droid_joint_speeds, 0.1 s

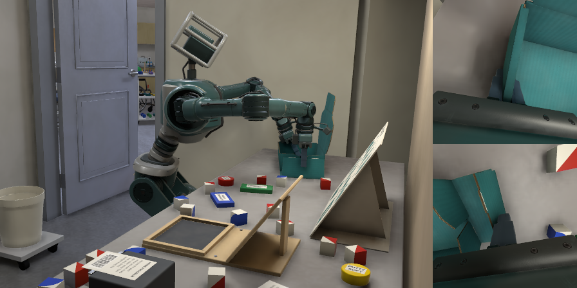R joints 99 38 -101 95 -84 83 -123, 493 -169 821, 3 0 -100, -2 -100 0, 0. L joints 104 43 -116 115 62 -63 80, 500 170 786, 47 -1 -88, -2 -100 0, 9. Torso joints 244. Base. Camera 315 -1852 1218, -9 98 -19, 99 10 3

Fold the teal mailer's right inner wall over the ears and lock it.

[-0.19, 0.02, -0.08, -0.04, -0.12, -0.13, -0.06, 0.98, 0.00, 0.01, 0.00, 0.00, 0.00, 0.01, 0.00, 1.00, 0.000, 0.000, 0.000, 0.00]
